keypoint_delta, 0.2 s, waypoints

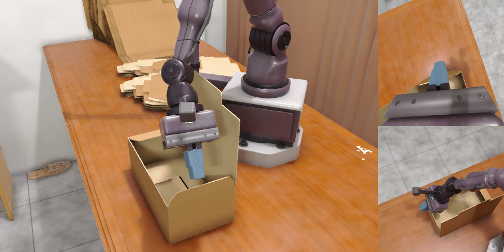R 7 395 497, 17 78 -60, -96 0 -27, 0. Camera 1332, -1 52 86, 100 2 0

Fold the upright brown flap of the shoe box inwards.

R501505498505500502497500499
